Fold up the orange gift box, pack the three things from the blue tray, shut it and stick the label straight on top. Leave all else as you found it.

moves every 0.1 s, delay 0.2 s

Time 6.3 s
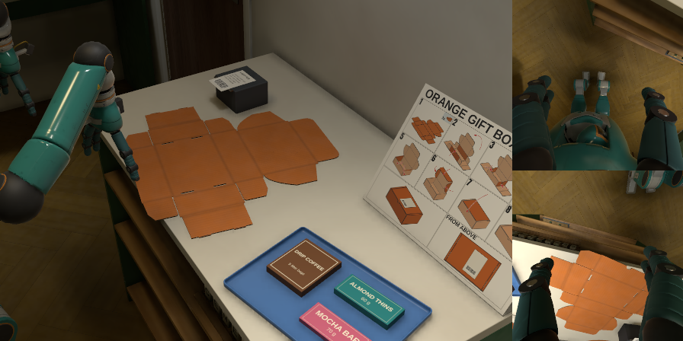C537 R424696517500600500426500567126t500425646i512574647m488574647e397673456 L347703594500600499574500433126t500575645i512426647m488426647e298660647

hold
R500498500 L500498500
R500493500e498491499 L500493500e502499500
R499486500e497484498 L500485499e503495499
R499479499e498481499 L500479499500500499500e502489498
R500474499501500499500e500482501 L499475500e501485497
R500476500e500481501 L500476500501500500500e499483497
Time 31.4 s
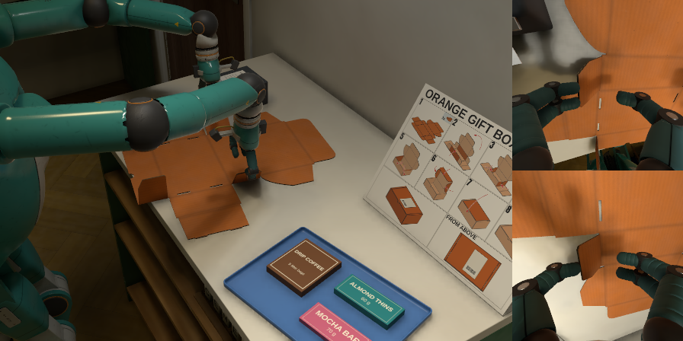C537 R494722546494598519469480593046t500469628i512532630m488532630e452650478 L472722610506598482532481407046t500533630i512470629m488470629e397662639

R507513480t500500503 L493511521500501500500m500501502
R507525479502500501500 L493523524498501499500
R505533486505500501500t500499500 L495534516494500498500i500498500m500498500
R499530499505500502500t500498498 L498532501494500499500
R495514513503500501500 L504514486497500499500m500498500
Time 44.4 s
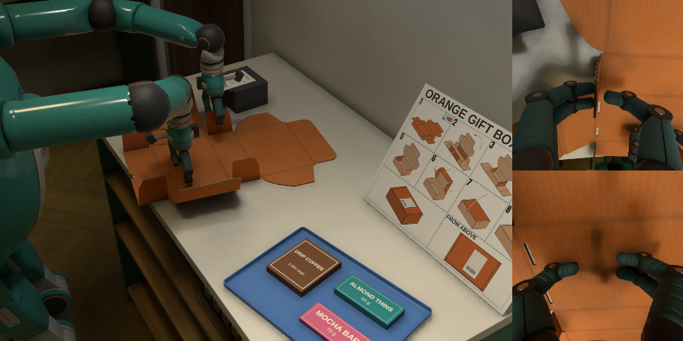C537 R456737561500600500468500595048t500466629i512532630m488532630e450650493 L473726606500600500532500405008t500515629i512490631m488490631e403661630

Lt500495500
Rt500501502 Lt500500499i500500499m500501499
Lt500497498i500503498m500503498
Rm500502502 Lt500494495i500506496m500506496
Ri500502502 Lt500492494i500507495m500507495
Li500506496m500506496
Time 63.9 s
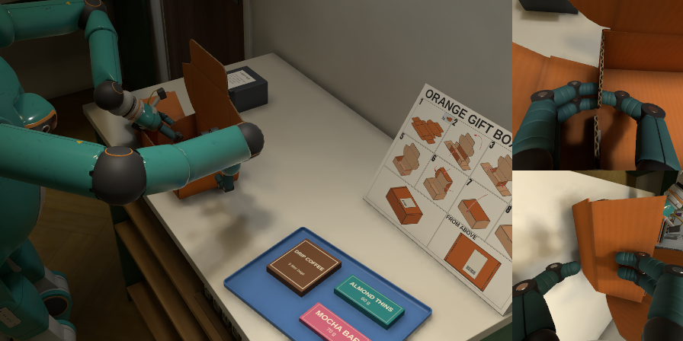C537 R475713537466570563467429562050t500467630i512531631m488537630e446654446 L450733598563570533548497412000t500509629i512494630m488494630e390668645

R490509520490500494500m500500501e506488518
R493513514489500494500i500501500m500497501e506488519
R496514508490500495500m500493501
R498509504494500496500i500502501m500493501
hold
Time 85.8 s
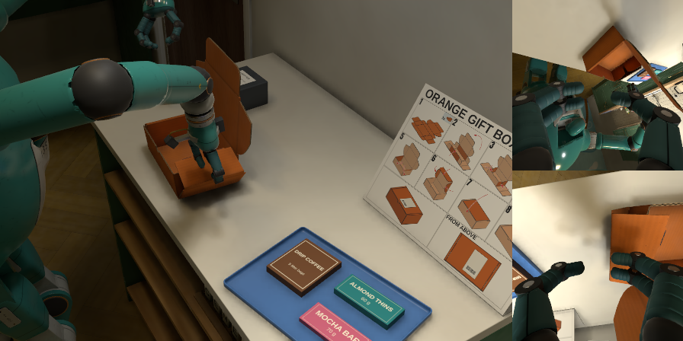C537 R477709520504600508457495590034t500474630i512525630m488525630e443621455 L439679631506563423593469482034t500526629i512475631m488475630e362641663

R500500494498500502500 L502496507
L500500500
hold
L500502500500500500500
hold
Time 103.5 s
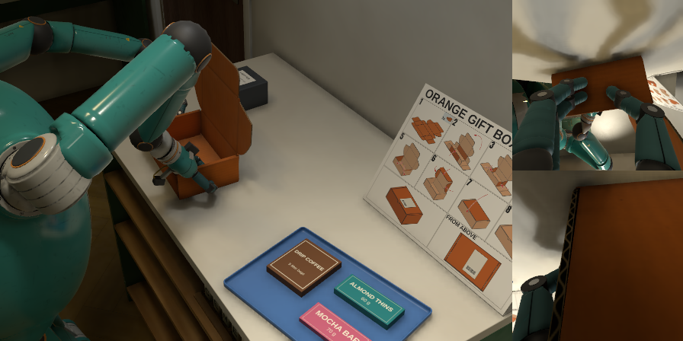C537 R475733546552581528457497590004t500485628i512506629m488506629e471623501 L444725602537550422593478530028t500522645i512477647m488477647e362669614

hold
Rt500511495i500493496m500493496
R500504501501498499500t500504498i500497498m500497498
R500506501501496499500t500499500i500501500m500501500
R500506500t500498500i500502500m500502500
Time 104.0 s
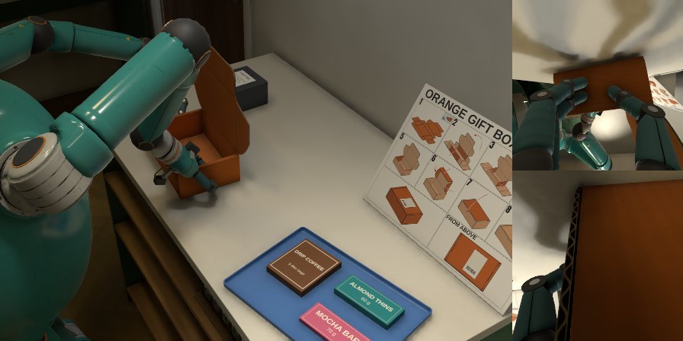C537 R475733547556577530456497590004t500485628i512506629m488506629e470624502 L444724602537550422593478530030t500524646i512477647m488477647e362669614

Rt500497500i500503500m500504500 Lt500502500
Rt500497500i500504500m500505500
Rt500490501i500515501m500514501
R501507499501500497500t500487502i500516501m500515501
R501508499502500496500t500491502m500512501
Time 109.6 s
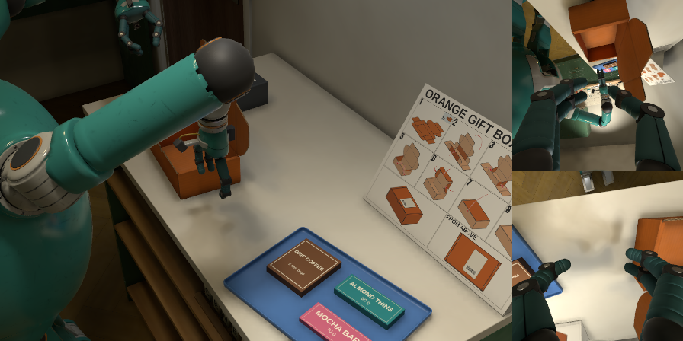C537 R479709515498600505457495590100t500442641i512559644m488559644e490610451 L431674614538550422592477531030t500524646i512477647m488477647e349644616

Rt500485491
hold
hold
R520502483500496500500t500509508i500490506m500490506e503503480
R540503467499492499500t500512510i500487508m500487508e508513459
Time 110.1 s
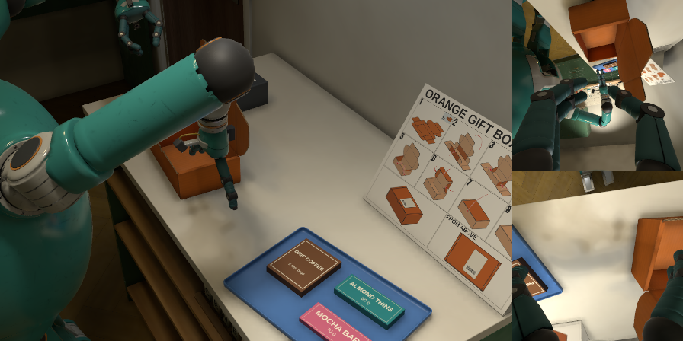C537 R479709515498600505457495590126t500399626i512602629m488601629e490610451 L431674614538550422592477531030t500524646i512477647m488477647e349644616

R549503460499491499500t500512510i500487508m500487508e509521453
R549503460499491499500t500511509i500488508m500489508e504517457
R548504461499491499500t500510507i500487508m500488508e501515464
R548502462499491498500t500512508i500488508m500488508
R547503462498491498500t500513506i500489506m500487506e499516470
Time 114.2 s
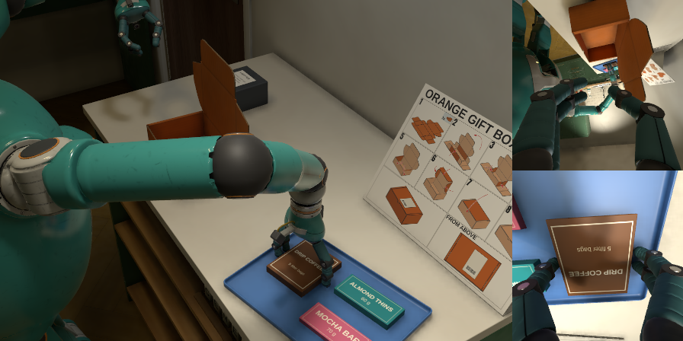C537 R525733475500600500432500574106t500436645i512559646m488559646e496632421 L431675614538550422592477531030t500524646i512477647m488477647e349644616

hold
Ri500494500m500494500
Ri500494500m500494500
Ri500493500m500493500
Ri500493501m500493501
Ri500493501m500493501
hold
Rt500503500i500499500m500499500
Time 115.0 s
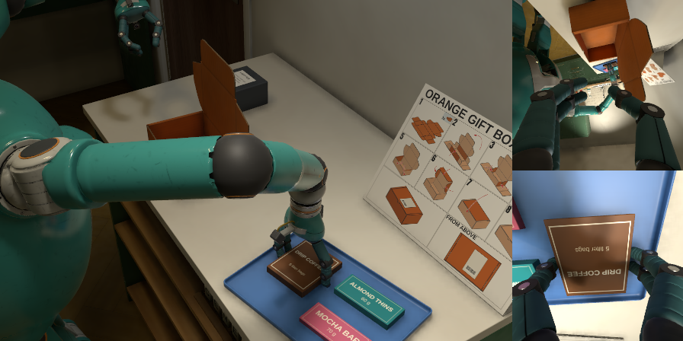C537 R525733475500600501432499574099t500435645i512551646m488551646e496632421 L431674614538550422592477531030t500524646i512477647m488477647e349644616

Rt500509501i500497501m500497501
Rt500513501i500494500m500494500
R500501498t500514502i500490501m500490501
R500491499t500512501
R498480502t500512501i500488500m500488500
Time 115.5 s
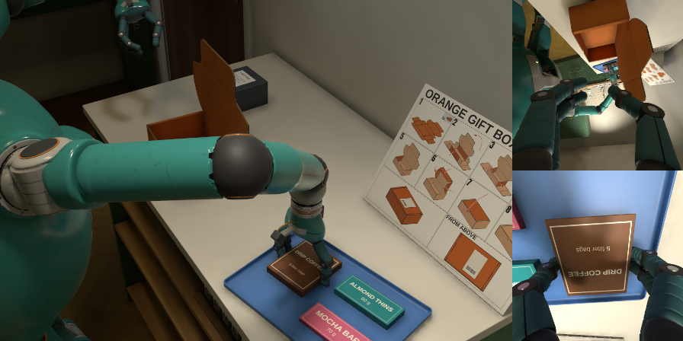C537 R525733475500600501432499574095t500439645i512551646m488551646e496632421 L431674614538550422592477531030t500524646i512477647m488477647e349644616

R490471516500502500500e496485502
R479468531500503500500e498483512
R473468539499504500500e500483520
R470470541499505500500e500483524
R463477539499507500500e500485525
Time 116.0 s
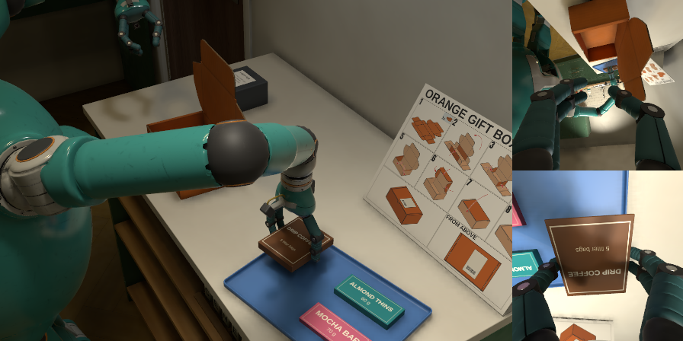C537 R518718486500600500435500576094t500439645i512549646m488550646e494625424 L431674614538550422592477530030t500524646i512477647m488477647e349644616

R457480537500509500500e498484526
R451486535500510501500e498486530
R450487537500510501500e497486533
R455492539500509501500e496488540
R461494543500507500500e494490546
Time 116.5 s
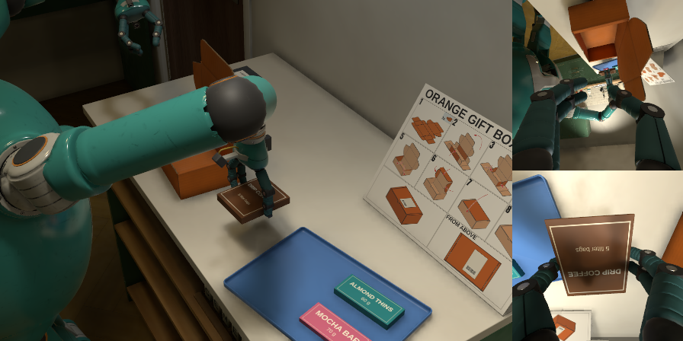C537 R497709505501600500447500585094t500439645i512549646m488550646e494618436 L431674614538550422592477530030t500524646i512477647m488477647e349644616

R468497548500504500500e493496550
R474499553e491501553
R477501554500501501500e488505553
R478501555e485508551
R478501555501501500500e482510549
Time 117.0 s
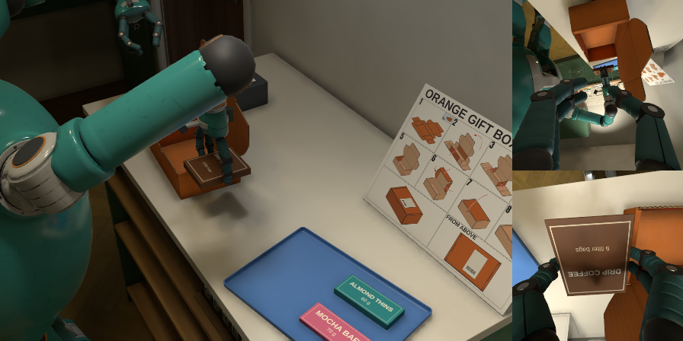C537 R477707534500600499455501589094t500439645i512549646m488550646e488615468 L431675614538550422593477531030t500524646i512477647m488477647e349644616

R478502555e480513548
R478501554501501500500e477515547
R479501551e475516543
R484500539
R488501526
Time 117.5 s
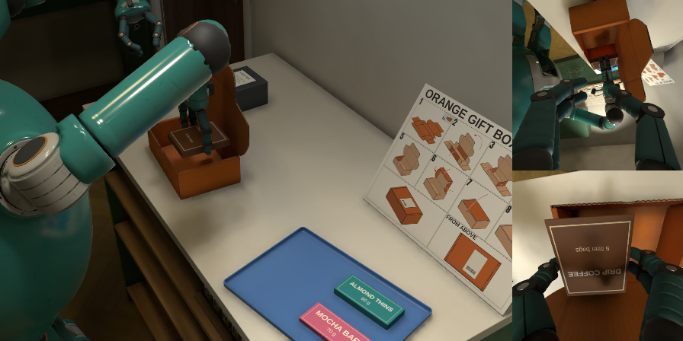C537 R465707563500600500457500590094t500439645i512549646m488550646e476623494 L431674614538550422592477531030t500524646i512477647m488477647e349644616

R495500513
R499500504
hold
R500500500
R500502500
R499511501500501500500
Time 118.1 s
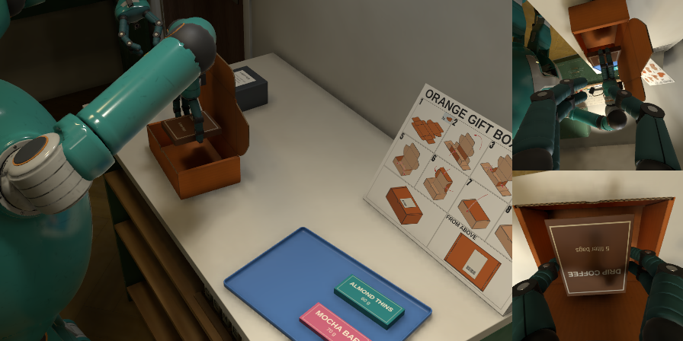C537 R461707570500600500456500590094t500439645i512549646m488550646e472626500 L431674614538550422592477531030t500524646i512477647m488477647e349644616

R499522502
R500527502
R500528501e498513507
R500528500
R499527500
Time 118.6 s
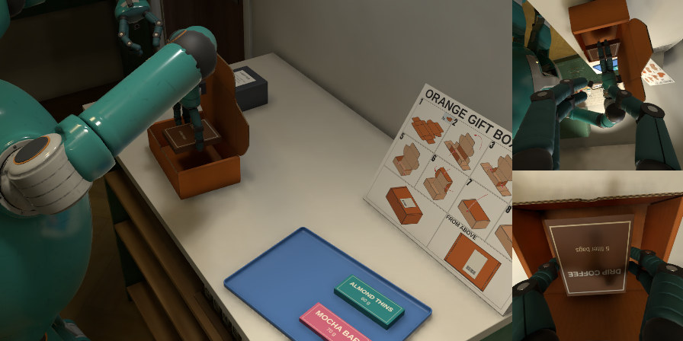C537 R461717571500600500457500590094t500439645i512549646m488550646e472632503 L431675614538550422592477531030t500524646i512477647m488477647e349644616

R499527499
R500526499
R500520500
R500512500
R500505500
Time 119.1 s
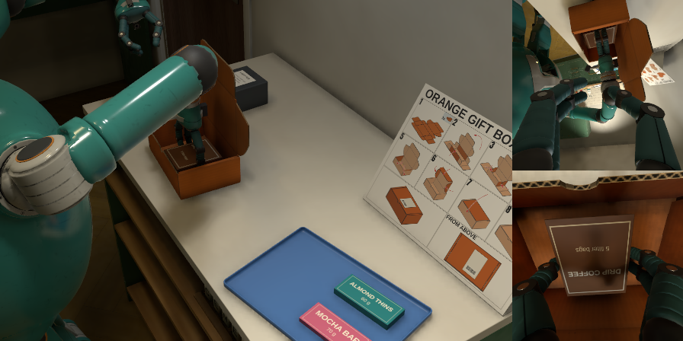C537 R461732571500600500457500590094t500439645i512549646m488550646e472641505 L431674614538550422592477531030t500524646i512477647m488477647e349644616

Rt500514501i500491500m500492500
hold
hold
Rt500510501i500493500m500493500
R500500500t500503500i500498500m500498500
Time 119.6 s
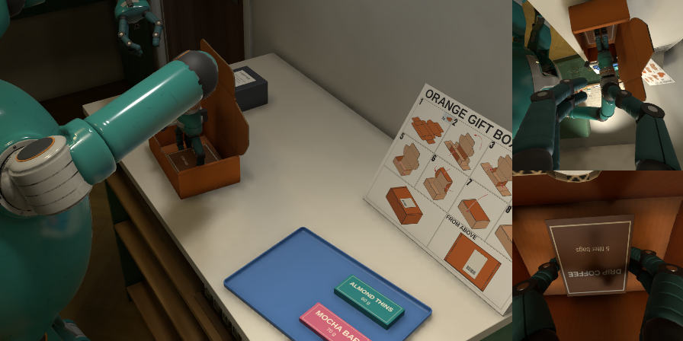C537 R461733571500600501457499590094t500439645i512550646m488550646e472641505 L431674614538550422592477531030t500524646i512477647m488477647e349644616

R500497500t500499500i500501500m500501500
R501491500t500498500i500502500m500502500
R501475500t500497500i500503500m500503500e498482498
R500459500t500496500i500504500m500504500e498472495
R500453499t500492500i500513500m500513500e499471492
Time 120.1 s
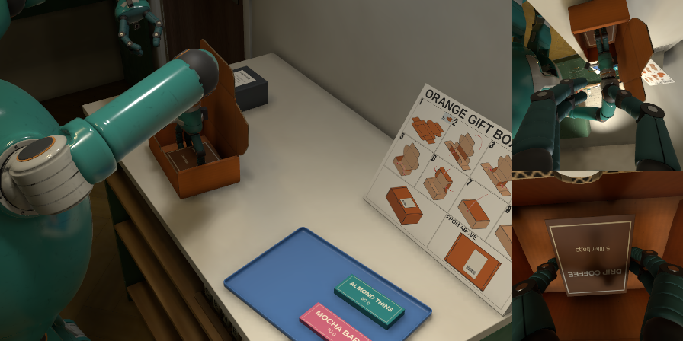C537 R461728571500600501457500590100t500436644i512552646m488553646e472638504 L431675614538550422592477531030t500524646i512477647m488477647e349644616

R502457495t500487499i500520500m500520500
R510469477i500519499m500518499
R518484457499499500500t500496501m500511499e524476463
R524493445t500499500e527477454
R525496440500499500500e526481449
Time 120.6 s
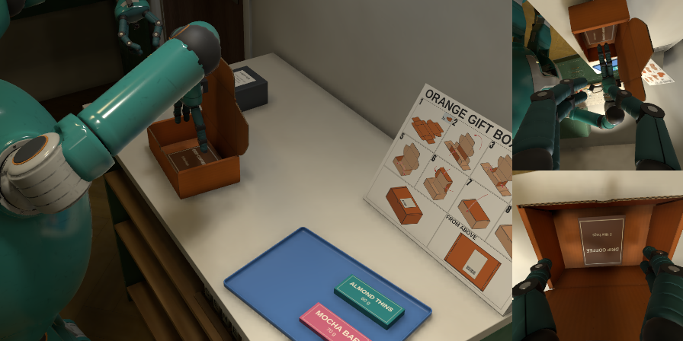C537 R464710564500600500457500590126t500422644i512574646m488574646e475626498 L431675615538550422592477531030t500524646i512477647m488477647e349644616

R524497439500498501500e524485445
R524497440e520488445
R525497440499499500500e516492444
R526496441499498500500e512494442
R529497445499497500500e508497443
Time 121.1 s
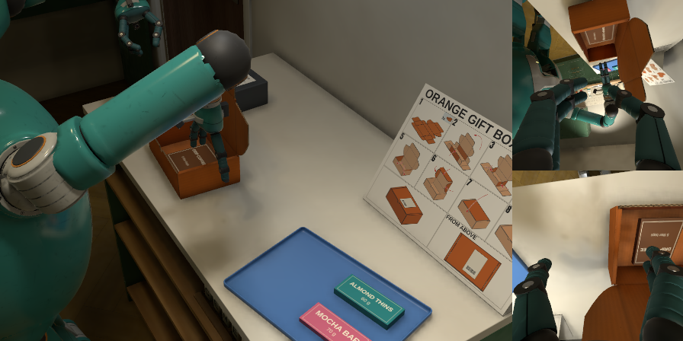C537 R477708532500600501455499589126t500423644i512576645m488576645e488616469 L431675614538550422593477531030t500524646i512477647m488477647e349644616

R534501448499497500500
R541501454500496500500
R547504457499495500500
R549505458499495500500e499510462
R550504459500494499500e497509467
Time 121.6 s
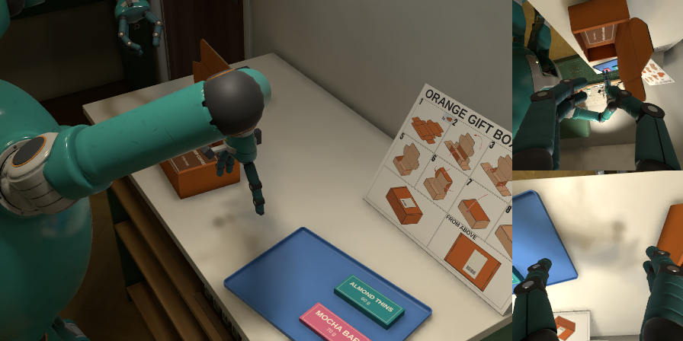C537 R499708501500600500448499586126t500423644i512576645m488576645e493618433 L431674614538550422592477531030t500524646i512477647m488477647e349644616

R550504460500494499500e497510471
R550505459499494500500e498511478
R550504459499494500500e498511481 L500500500
R550503460500494499500e499510486
R550506459500494499500e501510492
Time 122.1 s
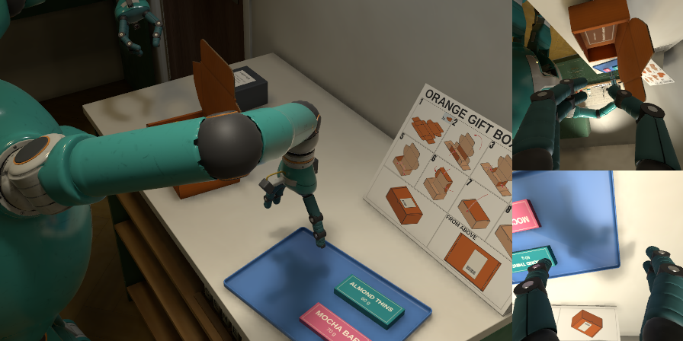C537 R524710480499600500440500580126t500423644i512576645m488576645e492623420 L431674614538550422592477531030t500524646i512477647m488477647e349644616

R549505460500495499500
R543505463500495499500
R535507467499496499500
R527509472499497499500
R520509477500498499500
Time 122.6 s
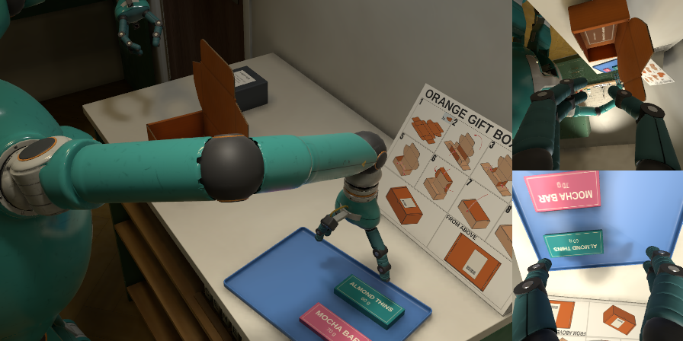C537 R550713457500600500432500574126t500423644i512576645m488576645e493630416 L431674614538550422592477531030t500524646i512477647m488477647e349644616

R511505486
R504501495500499500500
R500500500
hold
R500502501t500498499i500503499m500503499
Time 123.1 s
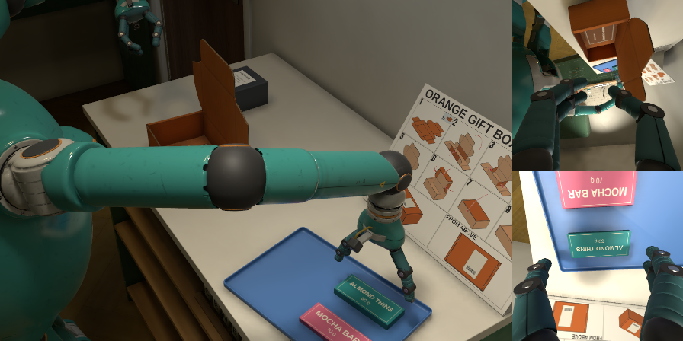C537 R556715450500600500430500572126t500423644i512576645m488576645e494633416 L431674614538550422592477531030t500524646i512477647m488477647e349644616

R499512500t500497498i500503498m500503498
R498523500t500497499e503505505
R498527501
R499526501
R499525500
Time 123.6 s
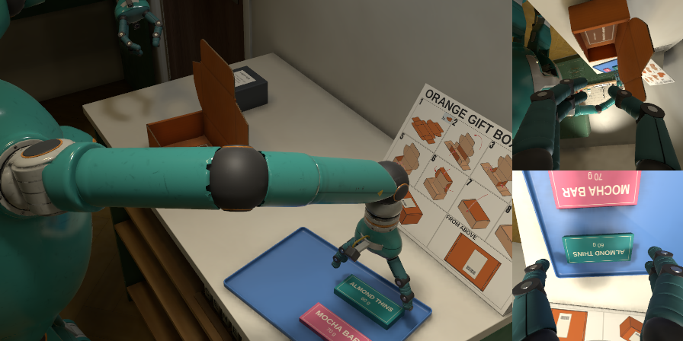C537 R555722451500600500430500572126t500420642i512579644m488578644e495634417 L431674614538550422592477531030t500524646i512477647m488477647e349644616

R499523500
R500517500
R500511499
R500505500
hold
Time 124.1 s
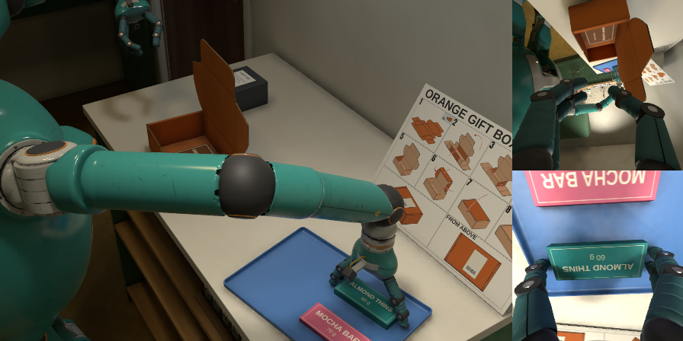C537 R555734451500600500431500572126t500419643i512579643m488579643e497640420 L431675614538550422592477531030t500524646i512477647m488477647e349644616

R500502500t500501500
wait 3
Rt500506503i500497502m500497502
hold
Ri500496502m500496502
Rt500505503i500495503m500495503
Ri500495503
Ri500494502m500494502
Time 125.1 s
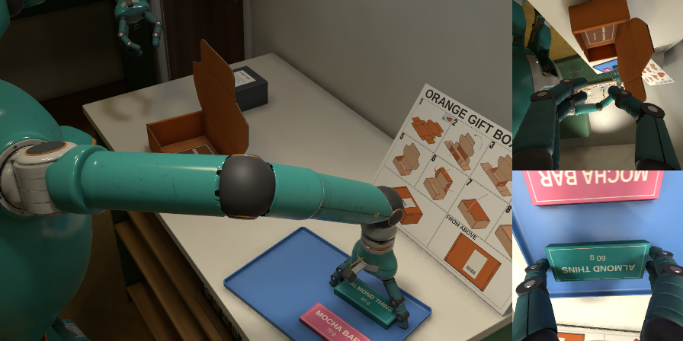C537 R555734451500600500430500572126t500421644i512578645m488578645e497640420 L431675614538550422592477531030t500524646i512477647m488477647e349644616

Rt500506502i500492502m500492502
Rt500507502
Ri500497502m500497502
Ri500492501m500492501
hold
Rt500507502
Rt500508501i500492501m500492501
Rt500504501i500491501m500491501
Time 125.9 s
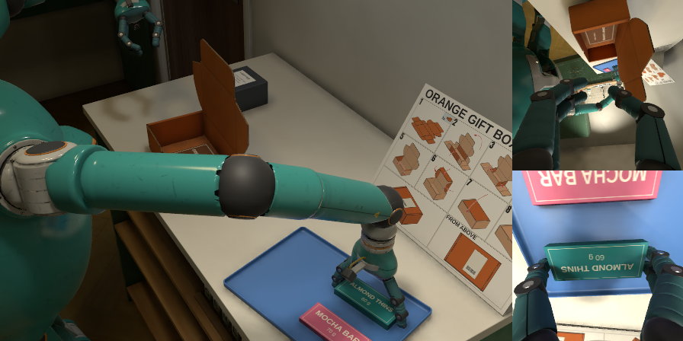C537 R555734451500600501430500572126t500423644i512571645m488571645e497640420 L431675614538550422592477531030t500524646i512477647m488477647e349644616

Rt500504502i500495502m500495502
Rt500508504i500494503m500494503
Rt500512505i500492503m500492503
Rt500513505i500490503m500490503
R499501499t500512504
R499492499i500489503m500489503
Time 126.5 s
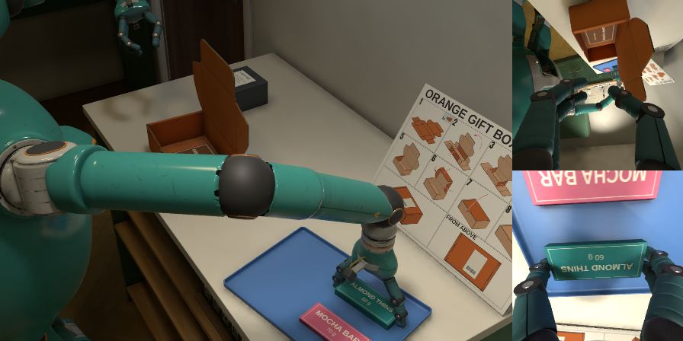C537 R555733451500600501431500572126t500426645i512570646m488569646e497640420 L431675614538550422592477531030t500524646i512477647m488477647e349644616

R496481503500501500500
R486473518500502500500e494480497
R476472531500503500500e495477501
R470473538500504500500
R467475539499504501500
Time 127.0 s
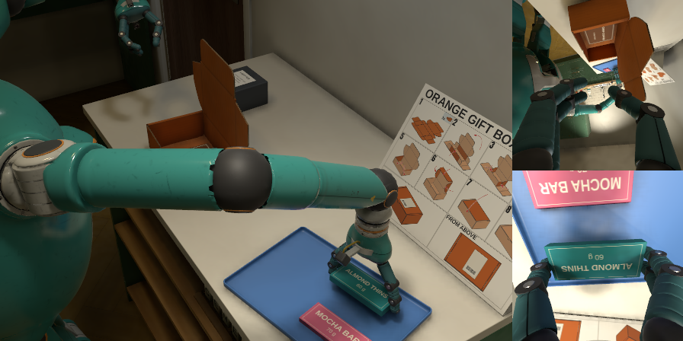C537 R550723458501600501432500574125t500426645i512568646m488568646e495633418 L431674614538550422592477530030t500524646i512477647m488477647e349644616

R467475540500504501500
R463480540500504501500e498485510
R457487538500504500500e498485511
R453491537500505500500e498486511
R450494537500506501500e500488516
